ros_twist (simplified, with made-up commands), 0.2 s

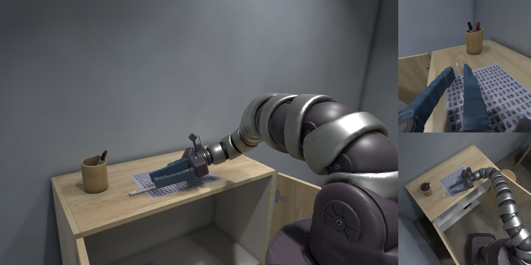R 541 463 43, -40 87 -29, 90 43 7, 29. Camera -339 215 488, 95 10 -29, 11 -99 3

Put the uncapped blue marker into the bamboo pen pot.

twist: {linear: {x: 0.010, y: 0.005, z: -0.020}, angular: {x: -0.01, y: -0.02, z: 0.02}}
gripper: {position: 0.029}
